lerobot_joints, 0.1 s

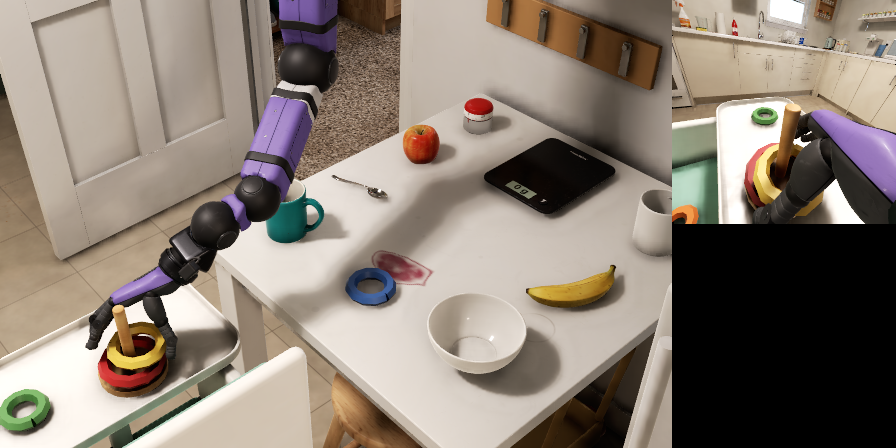R joints 139 0 71 35 -24 55, -445 -211 29, -35 -39 -85, -84 53 10, 93, tips 15 -16 119, 21 109 116, 4 109 120, -13 111 116, -28 105 96. Torso joints 559. Base. Camera -572 -1203 1001, 35 71 -62, 88 -46 -3
{"j1.pos": 138.6, "j2.pos": 0.1, "j3.pos": 71.2, "j4.pos": 34.9, "j5.pos": -23.7, "j6.pos": 54.8, "grip.pos": 100, "thumb_x.pos": 14.6, "thumb_y.pos": -15.6, "thumb_z.pos": 118.8, "index_x.pos": 21.4, "index_y.pos": 108.5, "index_z.pos": 116.3, "middle_x.pos": 3.8, "middle_y.pos": 109.3, "middle_z.pos": 120.5, "ring_x.pos": -12.9, "ring_y.pos": 111.2, "ring_z.pos": 116.2, "little_x.pos": -28.4, "little_y.pos": 104.7, "little_z.pos": 96.2, "t1.pos": 558.7, "forward.pos": 0.0, "left.pos": 0.0, "turn_left.pos": 0.0}

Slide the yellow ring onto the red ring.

{"j1.pos": 138.6, "j2.pos": 0.1, "j3.pos": 71.2, "j4.pos": 34.9, "j5.pos": -23.7, "j6.pos": 54.8, "grip.pos": 97, "thumb_x.pos": 14.7, "thumb_y.pos": -6.1, "thumb_z.pos": 122.4, "index_x.pos": 21.4, "index_y.pos": 97.5, "index_z.pos": 121.3, "middle_x.pos": 3.7, "middle_y.pos": 97.3, "middle_z.pos": 122.5, "ring_x.pos": -12.8, "ring_y.pos": 99.2, "ring_z.pos": 119.2, "little_x.pos": -28.4, "little_y.pos": 95.7, "little_z.pos": 101.2, "t1.pos": 558.7, "forward.pos": 0.0, "left.pos": 0.0, "turn_left.pos": 0.0}
